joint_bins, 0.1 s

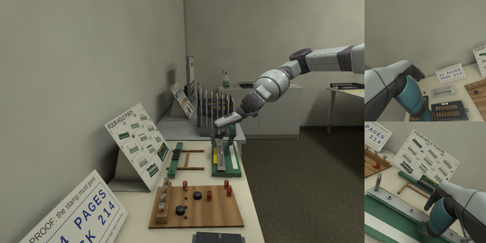R joints 104 89 -102 122 29 -46 75, 615 -480 73, 15 -2 -99, 97 -20 15, 21, tips 21 29 153, 22 87 155, 9 54 93. L joints 136 41 -72 100 76 -103 61, 725 149 589, 0 0 -100, -99 -12 0, 119, tips 22 14 152, 30 -130 154, 6 -130 154. Torso joints 451. Camera 868 541 479, -7 -96 -26, -100 8 -4

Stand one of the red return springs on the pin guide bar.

128 128 128 128 128 128 128 49 128 125 129 129 132 129 128 128 131 128 128 128 128 128 128 128 255 128 128 128 128 128 128 128 128 128 128
